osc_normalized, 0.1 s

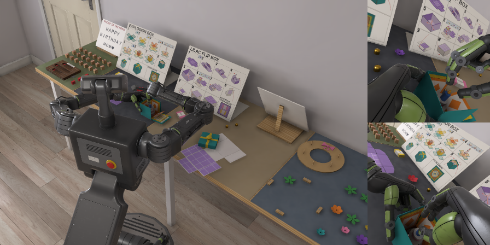R 538 79 97, 12 24 -96, 92 33 20, 15, tips 16 31 124, 24 60 125, 7 63 125, -10 43 59, -21 40 53. L 548 105 42, -26 -87 -42, -96 28 0, 89, tips 15 5 125, 24 -99 126, 6 -98 126, -10 -42 60, -21 -40 55. Base. Camera -993 -746 1340, 72 29 -63, 37 -93 -1

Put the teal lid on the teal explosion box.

[-0.013, -0.053, 0.090, -0.007, -0.003, 0.049, 0.65, 0.000, 0.000, 0.000, 0.000, 0.000, 0.000, 0.000, 0.000, 0.000, 0.000, -0.013, 0.010, 0.000, 0.000, 0.000, 0.000, 0.000, 0.000, 0.000, 0.000, 0.000, -0.83, 0.000, 0.000, 0.000, 0.000, 0.000, 0.000, 0.000, 0.000, 0.000, 0.000, 0.004, 0.007, -0.001, -0.001, 0.006, 0.000, 0.000, 0.000]
